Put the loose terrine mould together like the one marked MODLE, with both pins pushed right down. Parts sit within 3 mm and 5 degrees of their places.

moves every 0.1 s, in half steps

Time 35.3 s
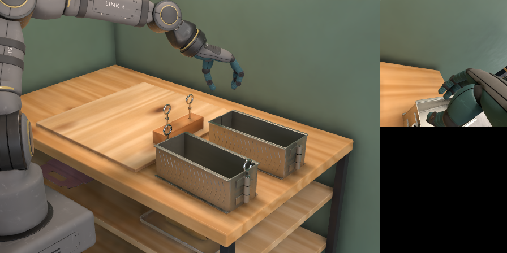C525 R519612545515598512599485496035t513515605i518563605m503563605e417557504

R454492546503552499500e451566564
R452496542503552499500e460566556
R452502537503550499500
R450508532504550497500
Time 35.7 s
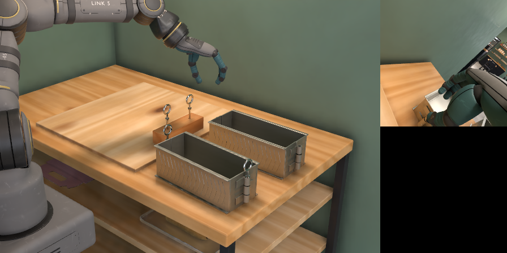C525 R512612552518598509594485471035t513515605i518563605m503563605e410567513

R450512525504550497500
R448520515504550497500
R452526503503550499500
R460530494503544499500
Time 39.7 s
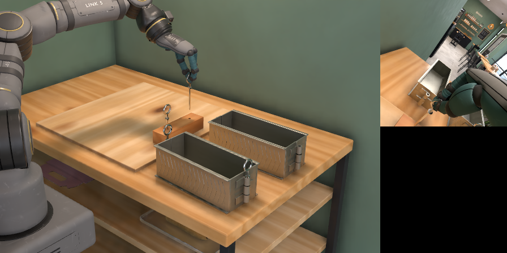C525 R501612555523597502571485432000t512534604i518541605m503544605e409578520

hold
R501498498
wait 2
R526488482500504500500
R551476466497508501500
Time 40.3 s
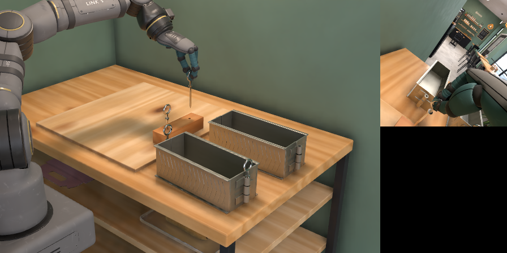C525 R502610554523597502571485431000t512534604i518541605m503544605e410577520

R576470449496512500500e559502505
R587476443494512499500
R575492450494512499500
R555506462496510500500
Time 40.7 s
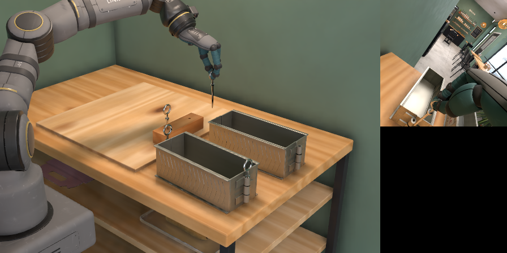C525 R514606546523597498566482427000t512534604i518541605m503544605e420578520

R530512478
R516508488
hold
hold
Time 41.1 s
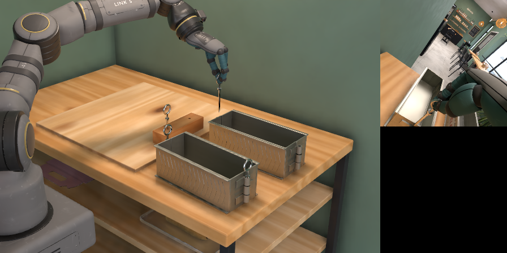C525 R518608543523597496564482426000t512534604i518541605m503544605e423579521

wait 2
R500502500
R500506500499500502500
R500512500
R500518500
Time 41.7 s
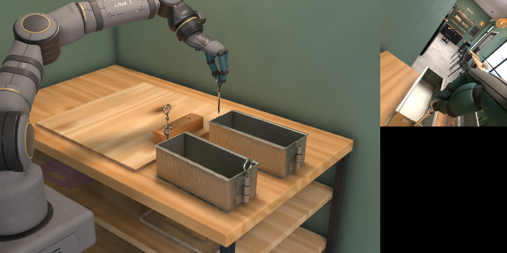C525 R518609543522597495564482426000t512534604i518541605m503544605e423579521

R500520500
R500518500
R501518498
R501518498
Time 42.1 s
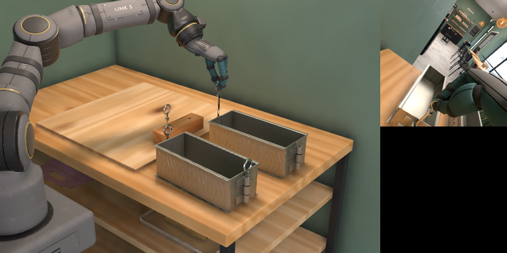C525 R518612543522597495565482426000t512534604i518541605m503544605e423580521

R501514498
hold
hold
hold
R503506499
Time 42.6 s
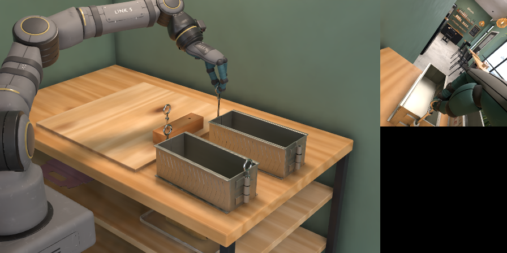C525 R518614543522597495565482426000t512534604i518541605m503544605e422581522

R503514499498500499500
R503526499
R501532498
R501536498
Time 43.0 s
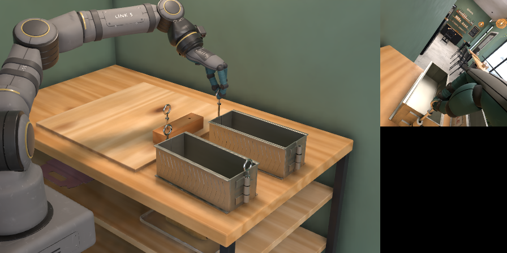C525 R518618543523597495564481426000t512534604i518541605m503544605e422582522

R501536498
R501536498
R501534498
R501530498
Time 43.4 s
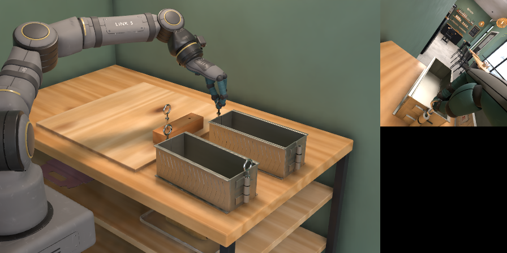C525 R518624543523597495564481426000t512534605i518541605m503544605e421584523

R500522500
R500514500
hold
hold
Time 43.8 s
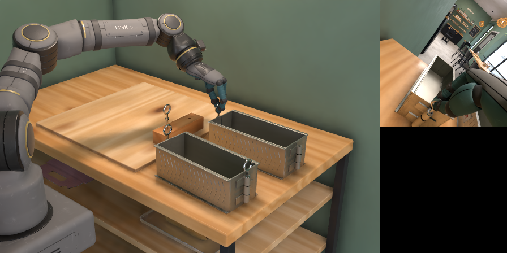C525 R518626543523597495564481426000t512534605i518542605m503544605e421585524

Rt501504499i500497499
R503504499t500501500i500499500
Rt500499500i500501500m500501500
Rt500498500m500502500
Rt500497500i500502501m500503500
R501500498t500497500i500504501m500503500
R494478494t500493500i500508500m500506500
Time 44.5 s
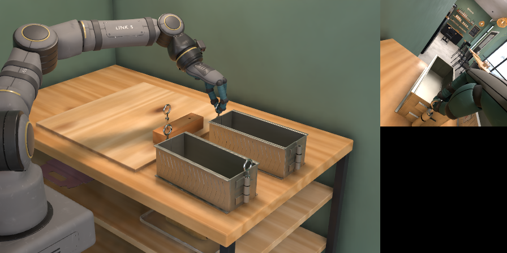C525 R518626543523597495564481426000t512533604i518542606m503547605e421585524

R485452490t501486500i500514500m500510500
R465428485503496499500t501482500i500518499m500514500
R445424483504492500500t501488500i500515499m500512500e436458479
R417444484504490500500i500509500m500507500e410460473
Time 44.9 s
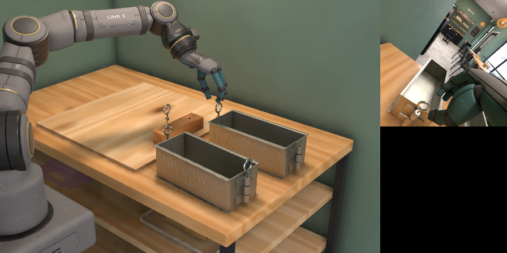C525 R513617541523597496566482427030t513517604i518560605m503561605e415580521

R400472483504490500500e393470466
R386498483504490500500e384476458
R386514483504488500500e386486453
R403526485504490502500
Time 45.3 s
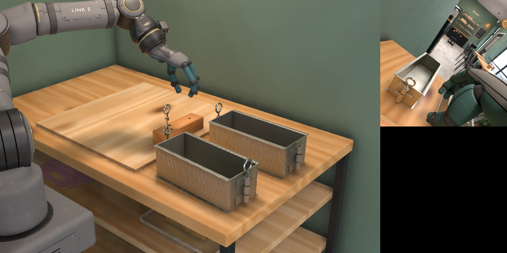C525 R496614539523597501570484431035t513515604i518564605m503564605e397575515

R427532487502492501500
R458526493502496501500
R481516497
hold
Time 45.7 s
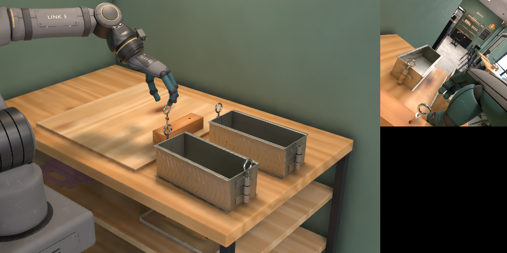C525 R486618537523597503573485433036t513515604i518564605m503564605e387575510

hold
hold
hold
R506516506t500505500i500494500m500495500
R509530509499502502500
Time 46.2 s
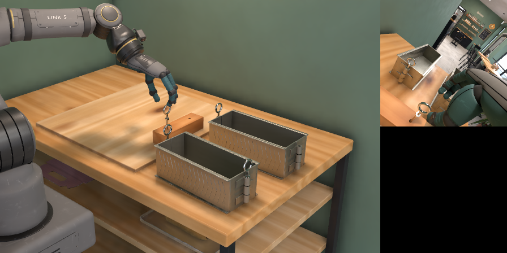C525 R486619538523597503573485433033t513516604i518562606m503562605e388576510

R511540513t500505500i500494500m500495500
R510536510t500504500i500494500m500495500
R508524507t500503500i500494500m500496500
Rt500503500i500494500m500495500
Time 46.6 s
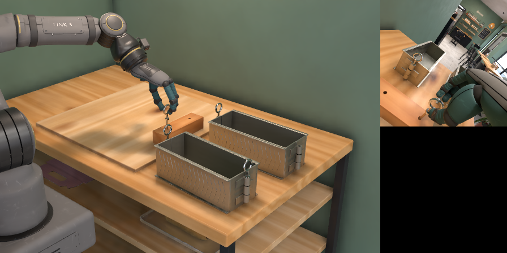C525 R487625539522597502572485433020t513522604i518554606m503556605e389578513

Rt500504500i500494500m500495500
Ri500494500m500495500
Rt500504500i500494499m500495500
Rt500504500i500493499m500495500
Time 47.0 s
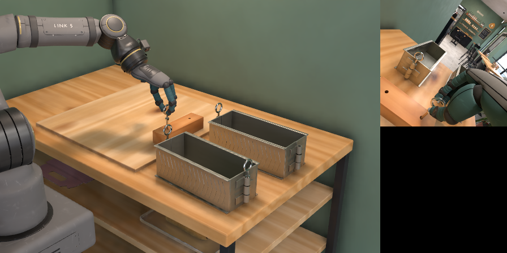C525 R487625540522597502572485433010t513525604i518547606m503550605e390578513

Rt500504500i500495500m500495500
Rt500504500m500495500
Rt500504500m500495500
Rt499504500
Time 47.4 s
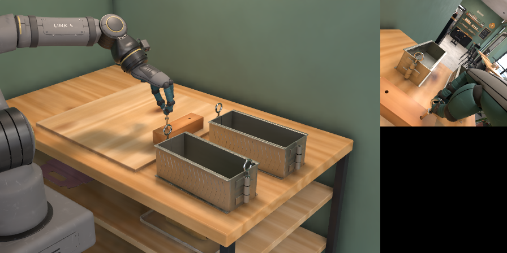C525 R487625540522597503572485433001t513530604i518543606m503545605e390578513

Rt499504500
Rt500505500
R503494499
R503486499t500504498i499495498m500498499
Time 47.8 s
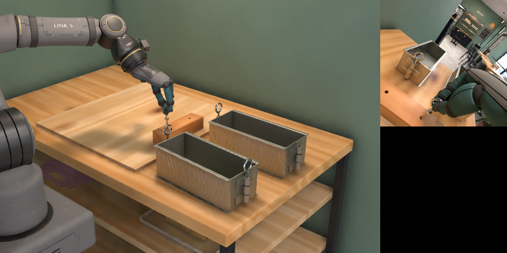C525 R487625540522597502572485433000t513533605i518543606m503542606e390578513

R503470499
R503450499t500505498i499493498m500496499
R501434498m500497499
R503426499
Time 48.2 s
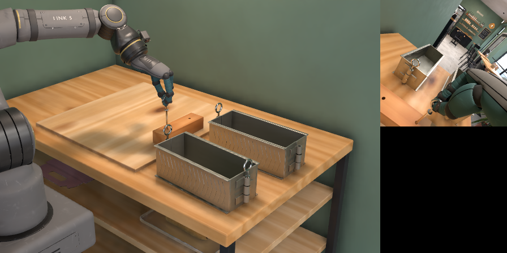C525 R488618540522597503572485433000t512532604i517540605m503541605e390576512

R501438498
R503460499
hold
hold
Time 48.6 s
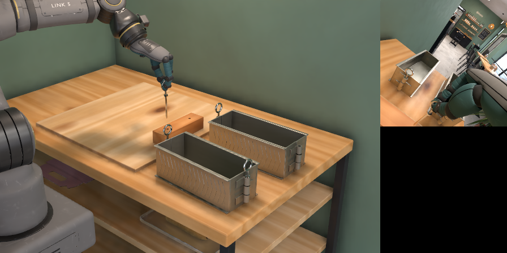C525 R488610540522597503572485433000t512532605i517539605m503541605e391573511

hold
hold
R525482488
R549466477
R586460461
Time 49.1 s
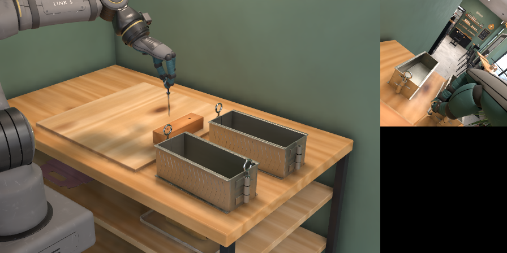C525 R490608538522597503572485433000t512532605i517539605m503541605e393572511

R608468450
R623480442
R630488439497500501500
R632494438
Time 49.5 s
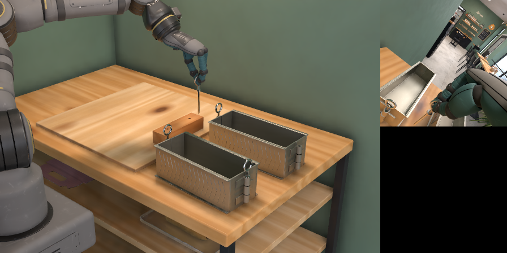C525 R506604531522598502572485433000t512532605i517539605m503541605e406568513

R634498439
R632500438
R632502438500498500500
R632504438
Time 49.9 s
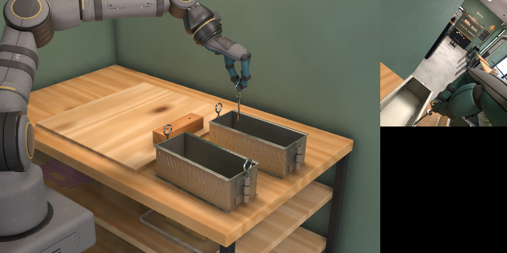C525 R528604521521598501572485433000t512532605i517539605m503541605e425568514

R632506438
R625510443
R613514448
R589518458498500499500
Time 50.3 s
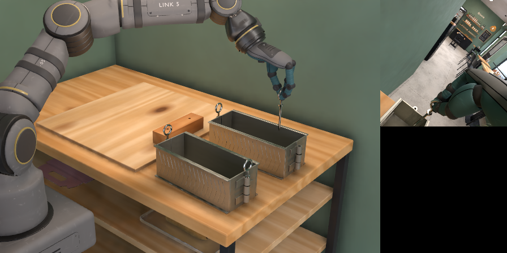C525 R551605511521598500573485433000t512532605i517539604m503541605e444571510

R565520470
R537516482
R518510492
hold
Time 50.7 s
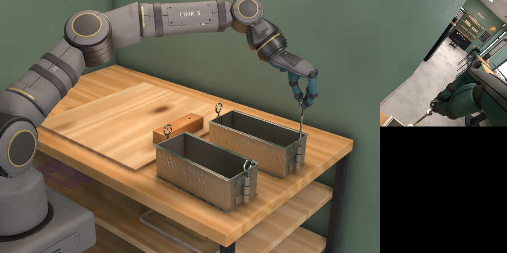C525 R560608507521598499573484433000t512532605i517539604m503541605e453575507

hold
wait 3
R499498502
hold
hold
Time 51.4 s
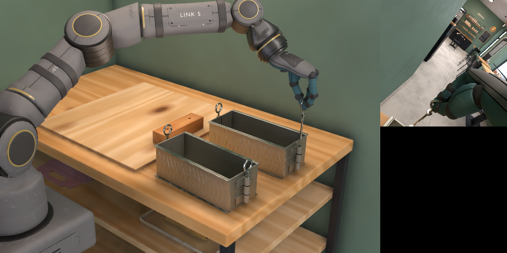C525 R560608507521598500573484433000t512532605i517539604m503541605e453575507

hold
R498500499500504500500
R498500499500510500500
R498500499500516500500
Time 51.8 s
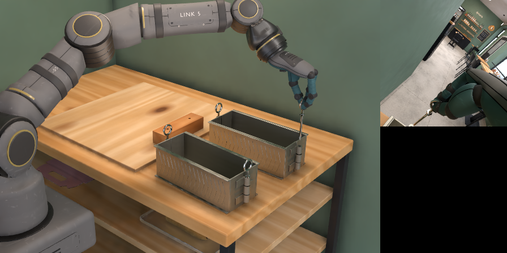C525 R560608507521598499571484431000t512532605i517539604m503541605e453575507

R500500500500518500500
R499502497500518500500
R499502497500518500500
R498502499500516500500
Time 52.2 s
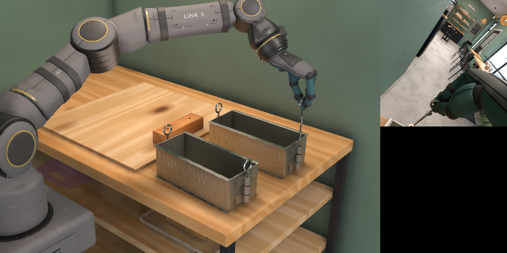C525 R559608507521598497563484424000t512532605i517539604m503541605e455578507

R500500500500516500500
R500500500500516500500
R500502500500516500500
R499508497502512501500
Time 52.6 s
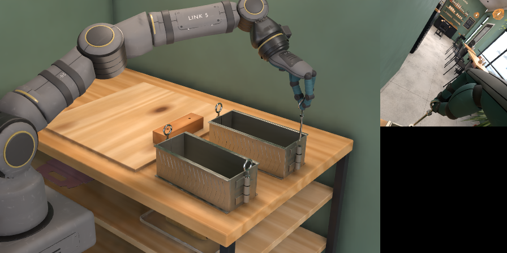C525 R559608507521598495556484419000t512532605i517539604m503541605e458581506

R498514499
R499518497
R500518500
R500518500
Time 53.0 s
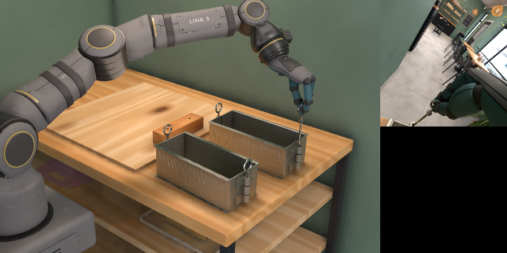C525 R559611507520598495554485418000t512532605i517539604m503541605e459582506

R500518500
R500514500
hold
hold
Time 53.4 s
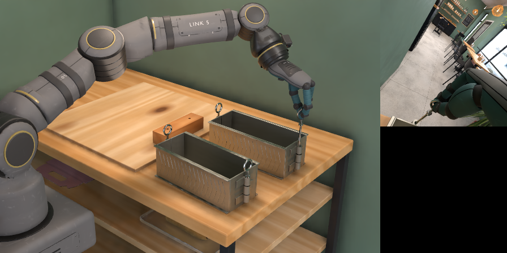C525 R559614507520598495555485418000t512532605i517539604m503541605e458582507

hold
R501506498498502499500
R501514498
R503526499
R503532499
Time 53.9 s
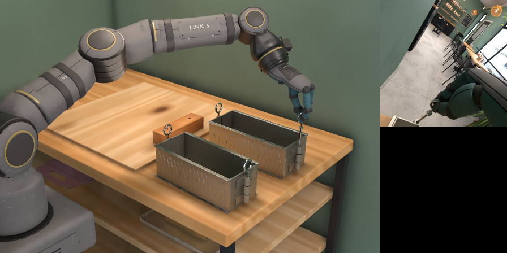C525 R559616507521598494554484417000t512532605i517539604m503541605e458583508

R501536498
R500536500e495518513
R500536500
R500536500
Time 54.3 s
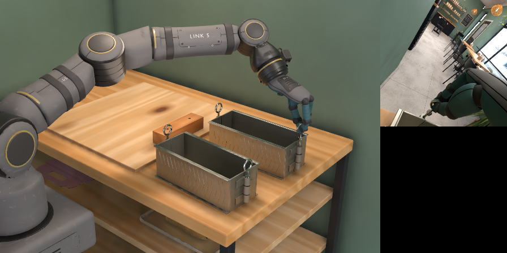C525 R559622507520598494554484417000t512532605i517539604m503541605e458586510

R500530500
R499522497
R500512500
hold
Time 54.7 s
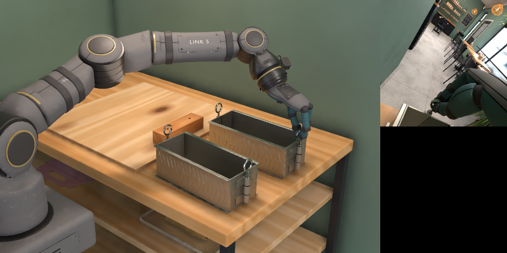C525 R559626507521598494554484417000t512532605i517539604m503541605e457587511

R500502500
hold
hold
hold
R503502499499486502500
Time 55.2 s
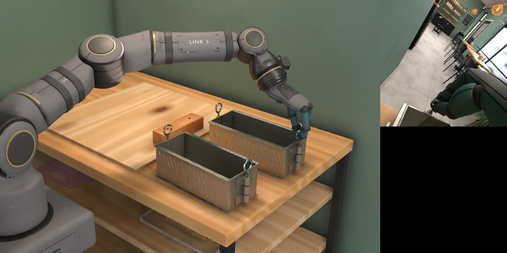C525 R559626507521598494554484417000t512532605i517539604m503541605e457587511

R503502499499470502500
R501502498500458500500
R500502500500456500500
R500502500500468500500
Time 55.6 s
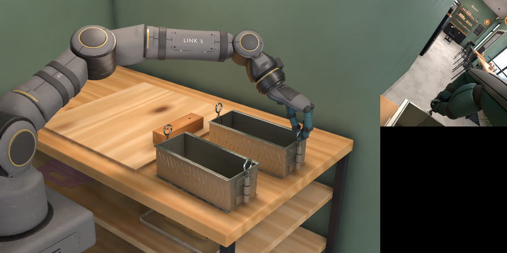C525 R560626507521598498568484429000t512532605i517539605m503541605e452582512

hold
R500502500
hold
hold
Rt501505499i500497499m500499500
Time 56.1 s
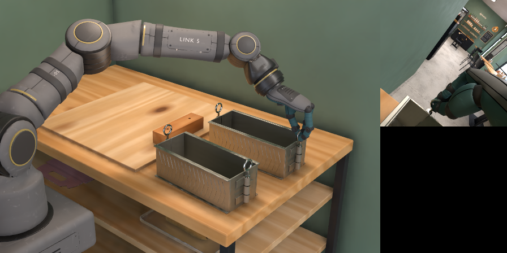C525 R559626507521598500574484434000t512532605i517540605m503541605e451580512

R500504500t500502500i500499500
Rt500499500i500501500m500501500
Rt500498500
Rt500497500i500502501m500502500
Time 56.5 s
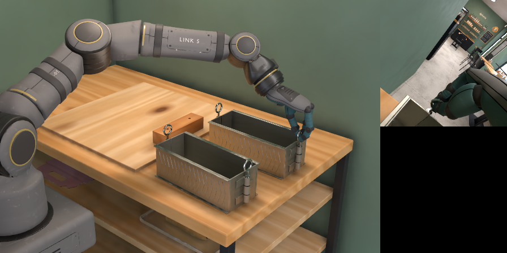C525 R559626507521598500574484434000t512531605i517540605m503542605e451580512

R501500498t500497500i500503501m500503500
R497480494t500493500i500508501m500508500
R489454487t500486500i500514501m500513500
R478432474t500482500i500518501m500515500
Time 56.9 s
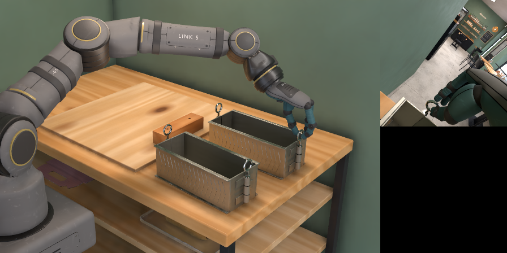C525 R559622506521598500574484434016t512522605i517549607m503552605e450579511

R465422460t501485500i500519499m500516500
R455426445t501493500
R449432440t500499500
R451448441
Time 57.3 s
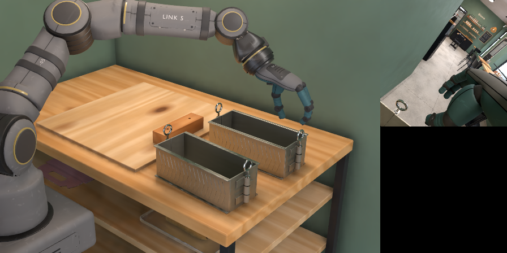C525 R552611498521598500574484434040t513512605i517565606m503565605e443569509

R457462449
R471478466e472480496
Re486494501
hold
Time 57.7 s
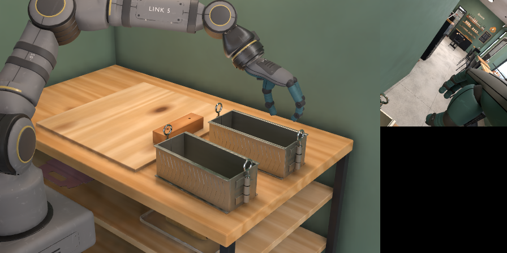C525 R546606492521598500574484434040t512513605i517566606m503565605e437564507

hold
hold
hold
hold
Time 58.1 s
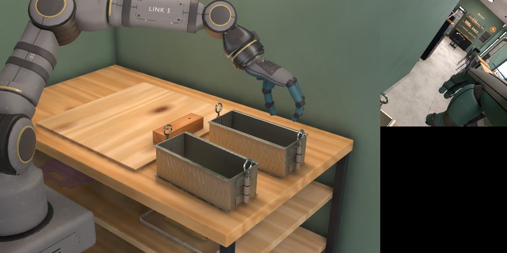C525 R546606492521598500574484434040t512513605i517566606m503565605e437564507

hold
hold
hold
hold
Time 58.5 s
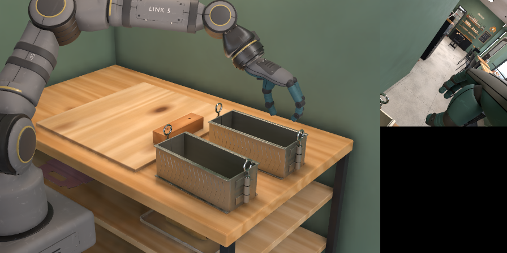C525 R546606492521598500574484434040t512513605i517566606m503565605e437564507

done
